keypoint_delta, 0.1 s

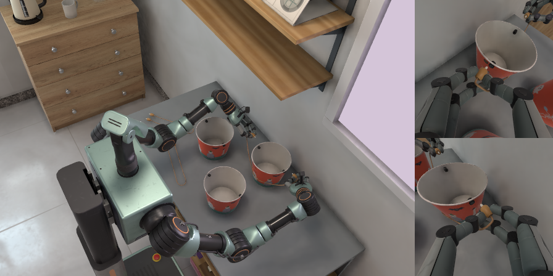R 430 1413 943, 0 55 84, 99 -9 6, 0, tips 0 -4 143, 12 18 148, -12 -2 142. L 258 1409 1180, 65 65 -39, -36 -19 -91, 0, tips 0 5 142, 12 -17 148, -12 1 141. Base. Camera 1576, 3 77 63, 100 -4 0

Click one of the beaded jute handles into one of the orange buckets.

R500502501499500500499500500t500527482i500469485m500486491 L500502498500500502500500502t500476484i500531485m500511494 B500500500
